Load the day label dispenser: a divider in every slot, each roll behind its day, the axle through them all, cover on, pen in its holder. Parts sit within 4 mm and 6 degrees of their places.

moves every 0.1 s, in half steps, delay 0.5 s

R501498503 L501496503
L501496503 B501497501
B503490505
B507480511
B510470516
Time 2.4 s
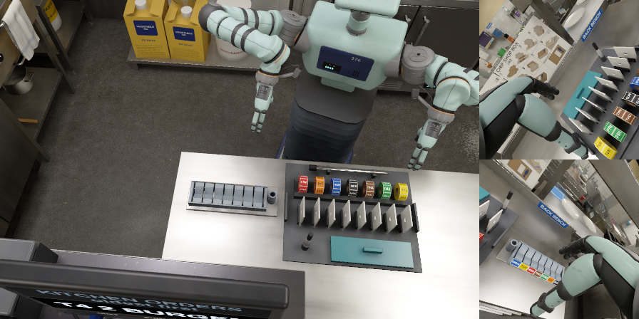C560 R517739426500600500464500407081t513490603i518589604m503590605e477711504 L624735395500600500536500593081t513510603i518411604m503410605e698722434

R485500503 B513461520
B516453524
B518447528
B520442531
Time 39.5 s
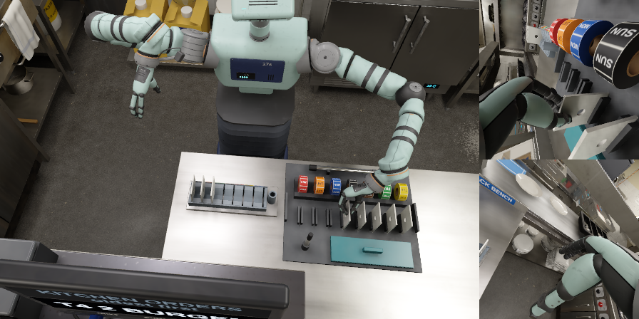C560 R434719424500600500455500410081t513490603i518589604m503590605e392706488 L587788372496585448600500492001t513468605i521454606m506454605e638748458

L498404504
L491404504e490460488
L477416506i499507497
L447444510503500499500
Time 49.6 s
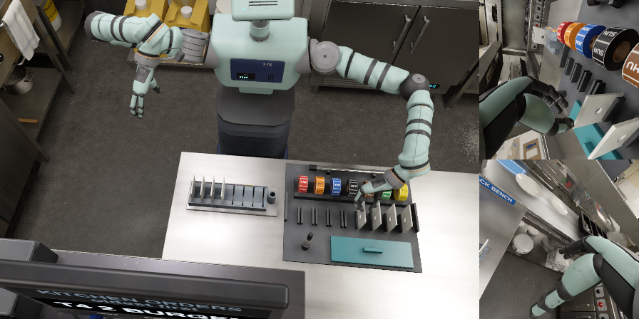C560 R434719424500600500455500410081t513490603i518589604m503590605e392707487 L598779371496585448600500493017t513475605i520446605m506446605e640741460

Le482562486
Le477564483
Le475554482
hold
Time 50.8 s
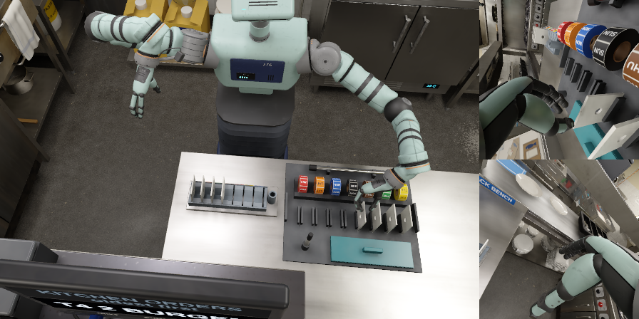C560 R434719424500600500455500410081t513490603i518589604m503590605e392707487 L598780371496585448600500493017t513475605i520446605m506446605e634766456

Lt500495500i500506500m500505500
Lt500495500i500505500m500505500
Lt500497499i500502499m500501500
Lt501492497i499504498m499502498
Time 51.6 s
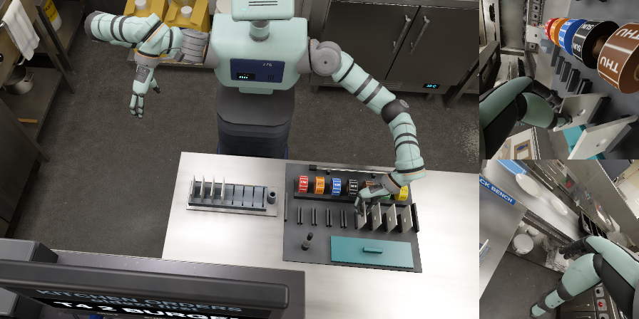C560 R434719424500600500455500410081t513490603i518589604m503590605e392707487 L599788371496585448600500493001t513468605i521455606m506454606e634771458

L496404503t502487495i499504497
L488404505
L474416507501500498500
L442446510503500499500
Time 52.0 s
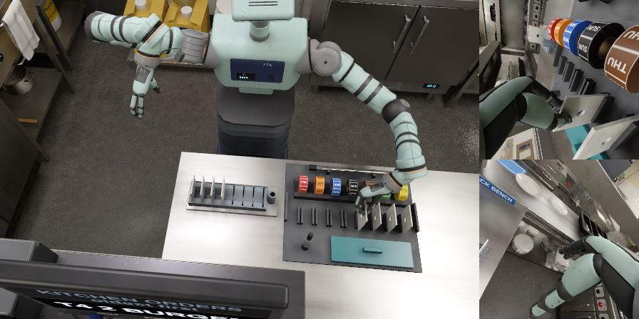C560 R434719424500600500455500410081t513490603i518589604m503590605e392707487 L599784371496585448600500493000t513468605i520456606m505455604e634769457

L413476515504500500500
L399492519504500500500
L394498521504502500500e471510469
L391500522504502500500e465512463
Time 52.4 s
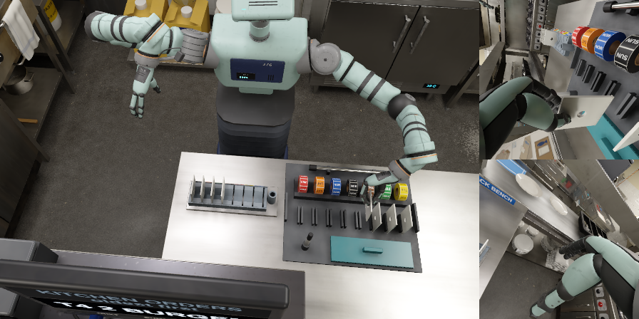C560 R434719424500600500455500410081t513490603i518589604m503590605e392707487 L597765371496585448600500493000t512467604i520456605m505454605e635759454

L392498520504500502500
L392498520505500503500
L392498520506500501500
L394498521504500500500
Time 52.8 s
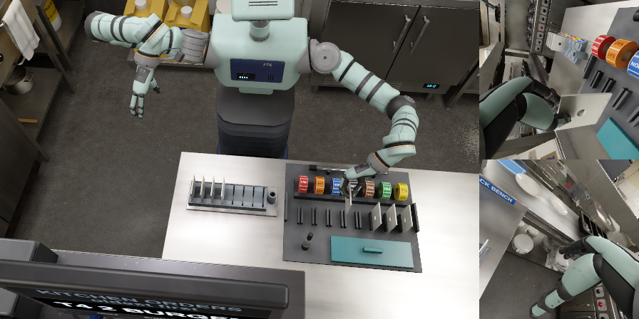C560 R434719424500600500455500410081t513490603i518589604m503590605e392707487 L578760374497587451600499493000t512467604i520455605m505454605e632755449

L394498521504500500500
L394498521504500500500
L394498521504500502500
L394498521504500502500e422500463
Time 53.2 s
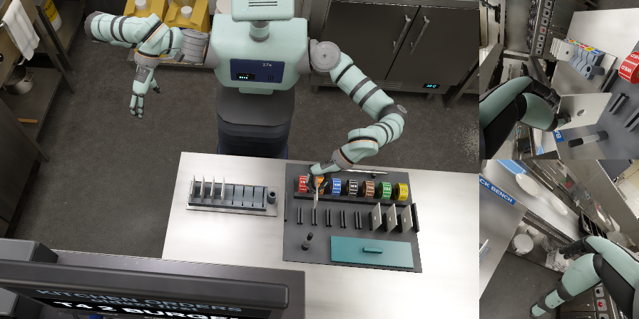C560 R434719424500600500455500410081t513490603i518589604m503590605e392707487 L554761378497589455600500493000t512467604i520455605m505454605e623756440

L394500521504502500500
L394500521504500500500
L398498518504500502500
L412498517504500502500
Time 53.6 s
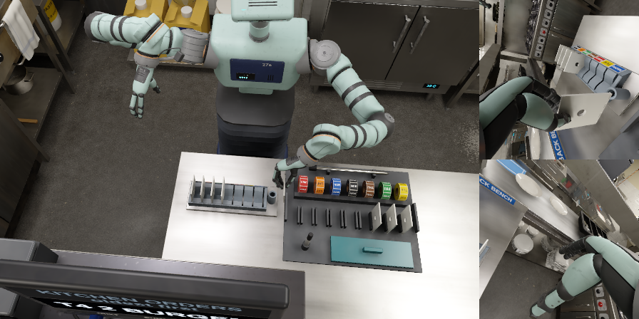C560 R434719424500600500455500410081t513490603i518589604m503590605e392707487 L530761381498591458600499493000t512467604i520455605m505454605e611754431

L432498514504500502500
L464498508t502489496i499507497m500505497
L491496504
hold
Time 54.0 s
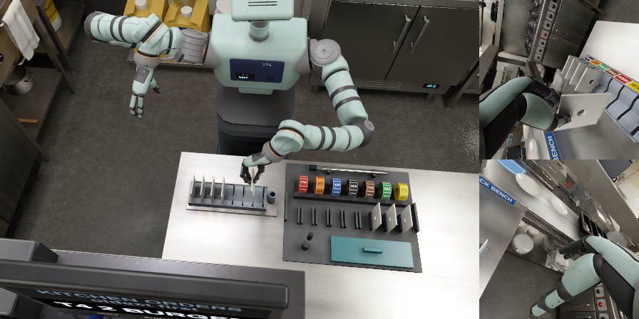C560 R434719424500600500455500410081t513490603i518589604m503590605e392707488 L507762385498592461600499493000t512467604i520455605m505454605e593752423

hold
hold
hold
L504498502
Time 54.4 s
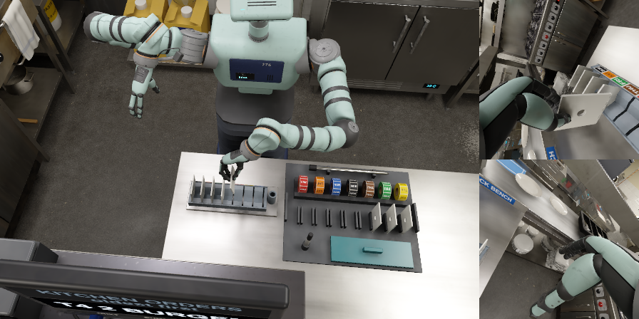C560 R434719424500600500455500410081t513490603i518589604m503590605e392707488 L494762387498593463600499493000t513467604i520455605m505454605e581750421

hold
L505496503
hold
hold
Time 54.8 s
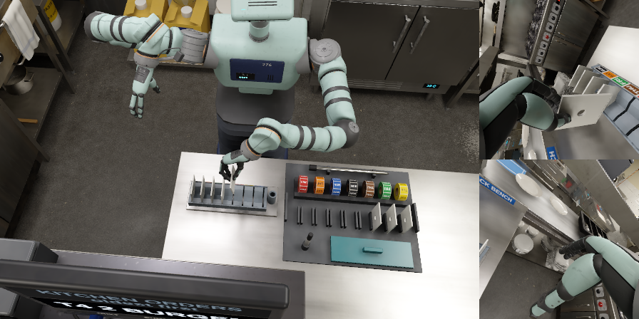C560 R434719424500600500455500410081t513490603i518589604m503590605e392707488 L494762387497593463600500493000t513467604i521455605m506454604e581750421

hold
L502520501496496507500
L504542502493494512500
L505550503492496511500
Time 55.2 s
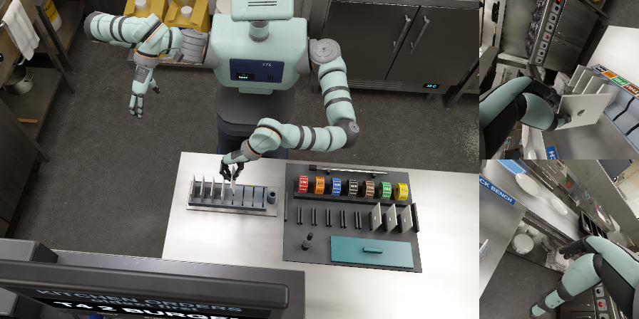C560 R434719424500600500455500410081t513490603i518589604m503590605e392707488 L494762387497593463600500493000t513467604i521455605m506454604e581750421

L503552504494496508500
L501548503
L501540503e500538509
L501530503
L502522501
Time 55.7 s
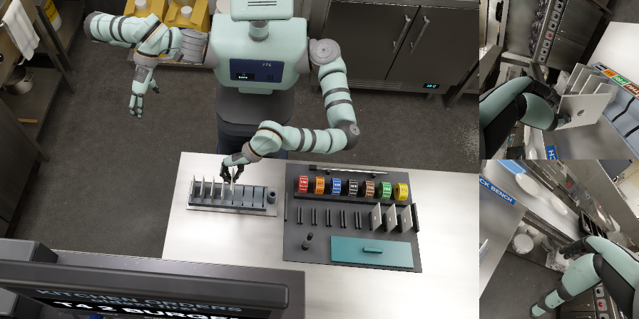C560 R434719424500600500455500410081t513490603i518589604m503590605e392707488 L494767387494592461600504495000t513467604i521455605m506454604e583755422

L504510502
hold
Lt503489496
hold
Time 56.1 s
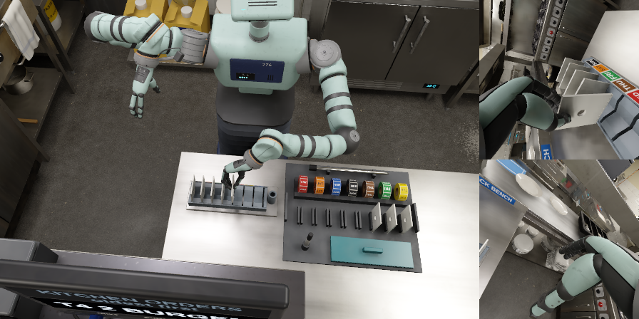C560 R434719424500600500455500410081t513490603i518589604m503590605e392707488 L494778387492590458600508497000t513467604i521455605m506454604e585765424

L501498503
L502504508493500501500
L504510514485500503500
L504514518478500502500
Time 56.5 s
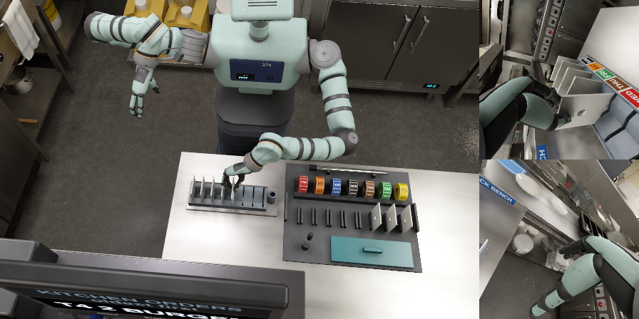C560 R434719424500600500455500410081t513490603i518589604m503590605e392707487 L494781387492590458600508497000t513467604i521455605m506454604e586767425

L503516520477500501500
L502516513486500501500
L502514505t502491497i498505498m499504498
L501508503t501497499i499502499m500501499
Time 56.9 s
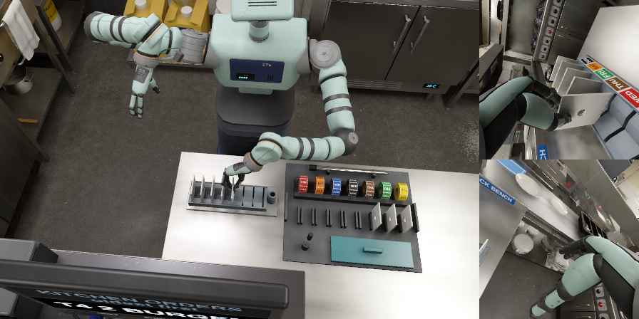C560 R434719424500600500455500410081t513490603i518589604m503590605e392707487 L494782387492590456600508497000t513467604i521455605m506454604e586768425

Lt500501500i500499500m500499500
Lt500501500m500499500
Lt500502500i500498500m500498500
Lt500502500i500497500m500498500
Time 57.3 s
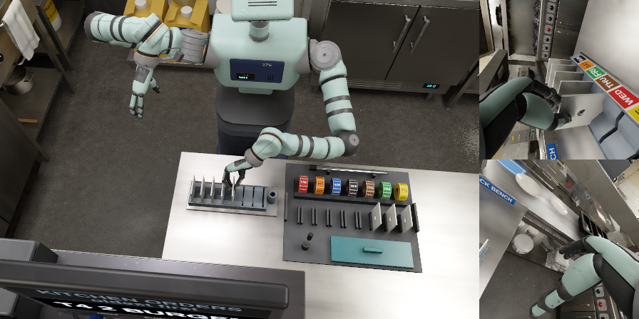C560 R434719424500600500455500410081t513490603i518589604m503590605e392707487 L494785390491583444600508496000t513467604i521455605m506454604e588774428

Lt500503500i500497500m500497500
Li500496500
Lt500502500
Lm500499500
L504492502t500501500
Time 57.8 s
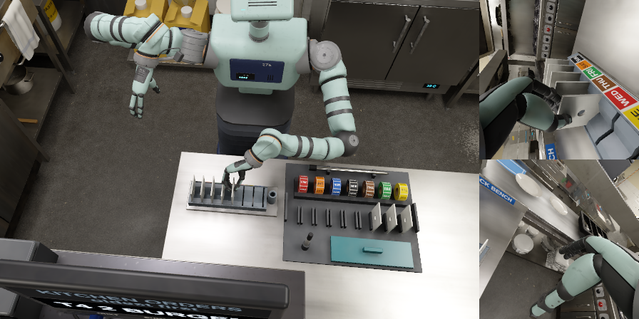C560 R434719424500600500455500410081t513490603i518589604m503590605e392707487 L494787390491582444600508496003t513469604i520454605m506452605e588775428

L504470502
L509446500t500503500i500497500m500497500
L529450497
L554468492
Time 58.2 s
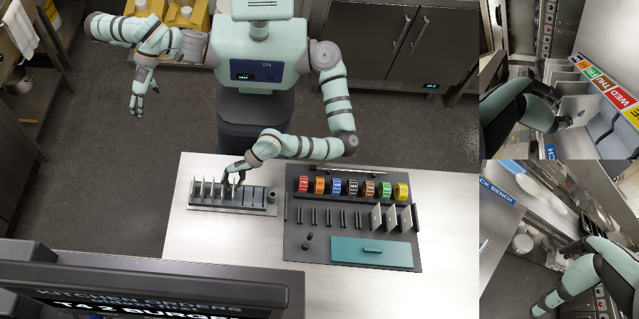C560 R434719424500600500455500410081t513490603i518589604m503590605e392707487 L494787390491582444600508496009t513472604i520449605m506450605e588775428

L579484488501502498500
L597494484e575498526
L604498483501500498500e577502534
L604500483502500496500e575498538
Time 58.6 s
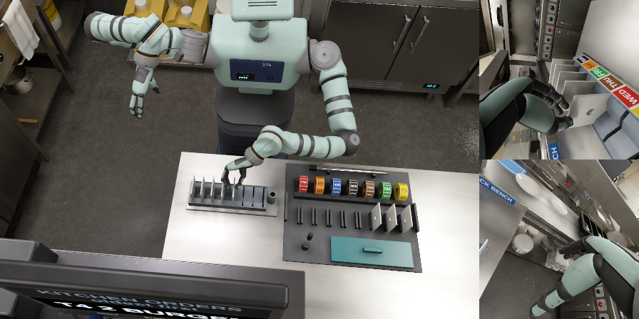C560 R434719424500600500455500410081t513490603i518589604m503590605e392707487 L495783390491582444600508496011t513472604i520449605m506449605e589771427

L604500483
L602500482502500496500
L602500482
L602500482501500498500
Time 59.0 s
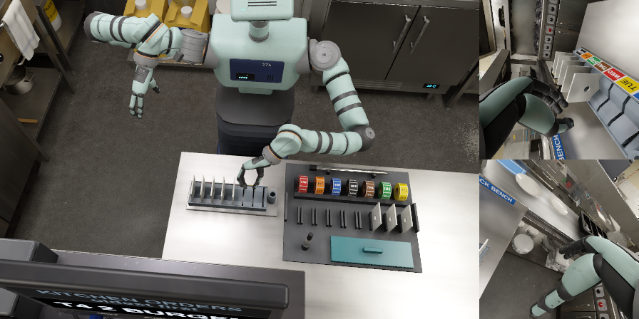C560 R434719424500600500455500410081t513490603i518589604m503590605e392707487 L511777387491583444600508495016t513475604i520446605m506446605e602768430

L602500482502502496500
L602500482
L601498484e532496537
L601498484500500496500
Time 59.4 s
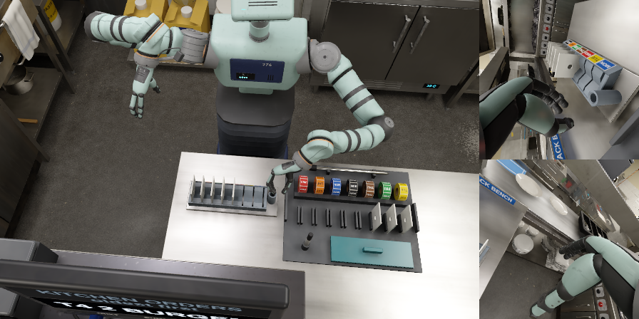C560 R434719424500600500455500410081t513490603i518589604m503590605e392707488 L534778383492583445600506495016t513475604i520446605m506446605e618767439

L601500484
L600500483502500496500
L601500481502500496500
L601500481
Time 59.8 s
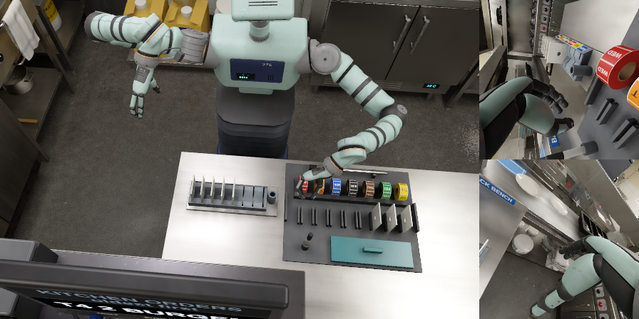C560 R434719424500600500455500410081t513490603i518589604m503590605e392707487 L554778380493584446600505493016t513475604i520446605m506446605e630764449

L600500483502500496500
L599500484
L584498488500500496500
L564498491
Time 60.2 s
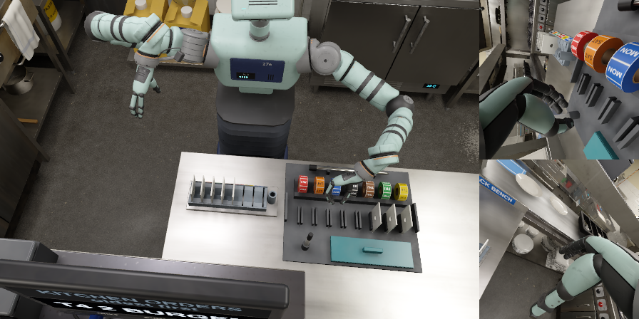C560 R434719424500600500455500410081t513490603i518589604m503590605e392706488 L576779376494584446600503493016t513475604i520446605m506446605e635763457

L535498494
hold
hold
hold
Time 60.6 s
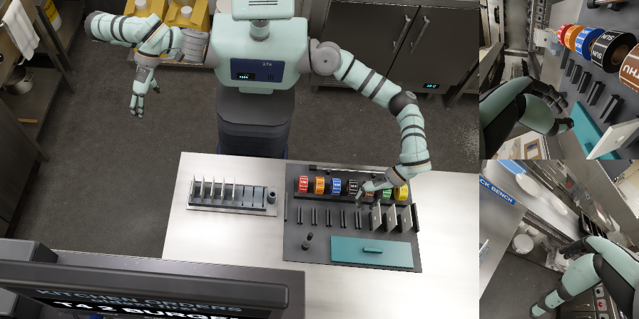C560 R434719424500600500455500410081t513490603i518589604m503590605e392706488 L599779372494585448600502492016t513475604i520446605m506446605e637761459

L498496504
hold
L498496504
L496496503
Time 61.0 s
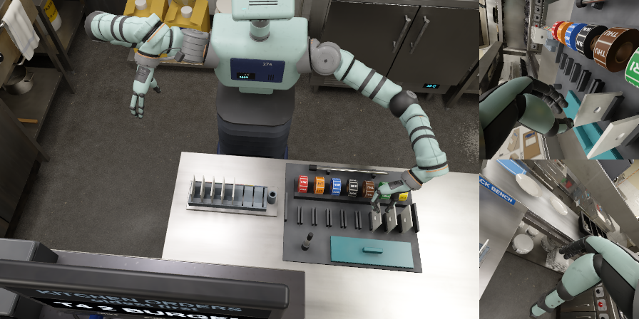C560 R434719424500600500455500410081t513490603i518589604m503590605e392706488 L611780370495585448600501492016t513475604i520446605m506446605e637760458

hold
hold
hold
L501514503
L504532502t500498500i500502500m500502500
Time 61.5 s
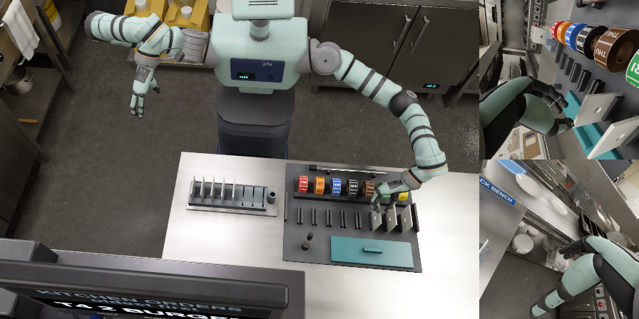C560 R434719424500600500455500410081t513490603i518589604m503590605e392706488 L611779370496585448600500492016t513475604i520446605m506446605e637759458

L504538502t500496500i500504500m500504500
L501534503
L498518504t500496500i500504500m500504500
Lt500496500i500504500m500504500
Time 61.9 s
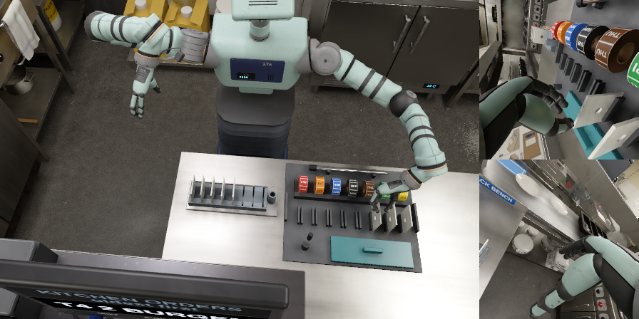C560 R434719424500600500455500410081t513490603i518589604m503590605e392706488 L610779370496585448600500492016t513475604i520446605m506446605e637759458

Li500504500m500504500
L499496502t500496500i500505500m500504500
Lt500496500i500505500m500504500
Lt500501500m499500500
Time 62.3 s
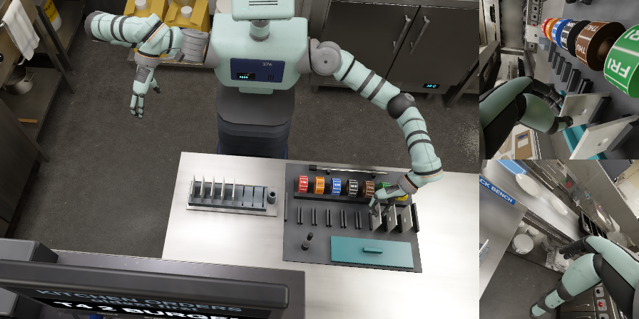C560 R434719424500600500455500410081t513490603i518589604m503590605e392706488 L611788370496585448600500492009t513472604i520449605m506450605e637764459

Lt500495498i499502499m499501499
Lt501490496i498503498m499503498
Lt501487495i498504498m500505498
L499492502i498505498
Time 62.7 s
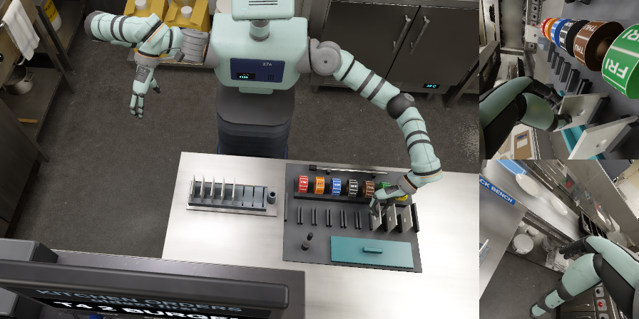C560 R434719424500600500455500410081t513490603i518589604m503590605e392706488 L611788370496585448600500492002t513468605i521454606m506454605e637764459

L499472502
L500448504
L498424504m499505497
L498408504
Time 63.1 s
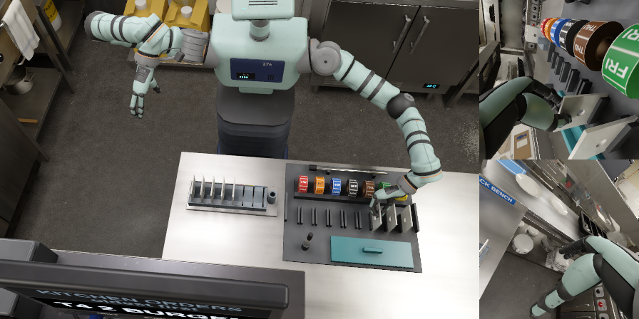C560 R434719424500600500455500410081t513490603i518589604m503590605e392706488 L611788370496585448600500492000t513467604i520455605m505455605e637764459

L492406502
L482414504502500501500
L454440510503500499500
L425468514503500499500
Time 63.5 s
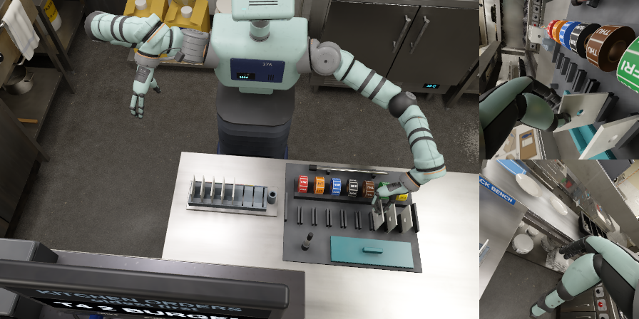C560 R434719424500600500455500410081t513490603i518589604m503590605e392706488 L611781370496585448600500492000t513467604i519454605m506455605e637761459

L407488517504500500500
L402496518
L398498518504500502500
L397498520504500502500
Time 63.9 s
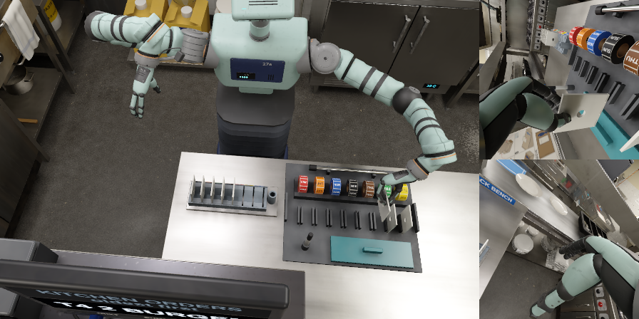C560 R434719424500600500455500410081t513490603i518589604m503590605e392706488 L608762370496586449600500492000t513467604i519454605m505455604e637752455

L397500520504500500500
L397500520504502500500
L398498518504502500500
L398498518504500500500
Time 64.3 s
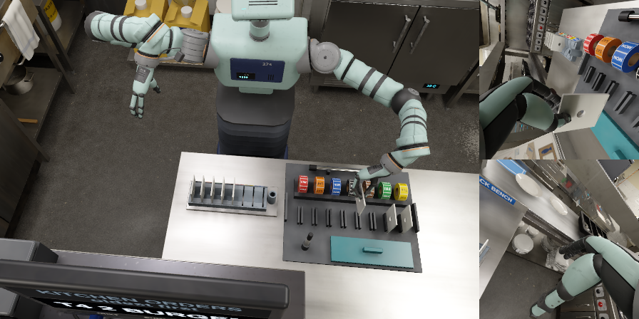C560 R434719424500600500455500410081t513490603i518589604m503590605e392706488 L588760373497587451600499493000t513467604i519454605m505455604e635751453

L399498519504500502500t500490497
L399498519504500502500
L399498519504500500500
L398498521504502500500
